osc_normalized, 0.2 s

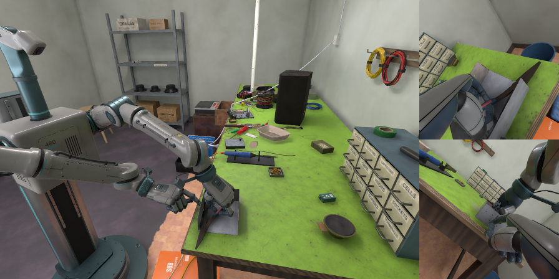R 617 46 -4, 39 11 -91, 88 24 41, 0, tips 33 78 94, 28 108 117, 6 29 74, -8 26 69, -19 29 64. L 729 73 7, -15 11 -98, -99 5 16, 0, tips 17 -37 104, 19 -57 104, 7 -32 70, -8 -29 64, -17 -31 57. Camera 939 -384 521, -41 80 -44, 90 44 -3

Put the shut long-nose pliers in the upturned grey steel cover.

[0.004, -0.001, -0.001, 0.000, 0.000, 0.000, 1.00, 0.000, 0.000, 0.000, 0.000, 0.000, 0.000, 0.000, 0.000, 0.000, 0.000, 0.000, 0.000, 0.000, 0.000, 0.000, 0.000, 0.000, 0.000, 0.000, 0.000, 0.000, 1.00, 0.000, 0.000, 0.000, 0.000, 0.000, 0.000, 0.000, 0.000, 0.000, 0.000, 0.000, 0.000, 0.000, 0.000, 0.000]
